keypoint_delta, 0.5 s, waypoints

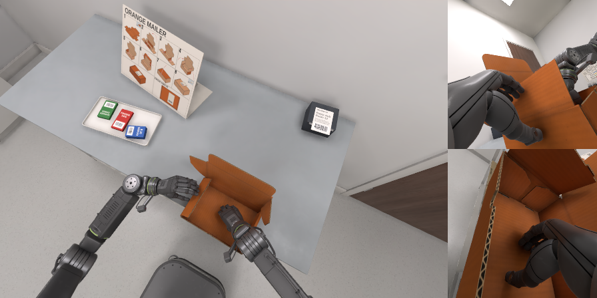R 32 837 66, 0 100 1, -54 -1 84, 46, tips 13 10 104, 18 69 105, 4 69 105, -10 69 103, -23 70 92. L -95 755 142, 87 44 -23, -48 87 -14, 63, tips 12 -1 104, 17 -78 105, 4 -76 105, -10 -76 102, -23 -78 91. Base. Camera 851, 2 92 39, 100 -2 0

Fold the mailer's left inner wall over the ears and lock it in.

R502512500497498500502500492t501503501i499501500m499499501r500500500l500500500 L508491504485511499489522476t500499500i501500500m500500500r500499500l500500500 B500500500
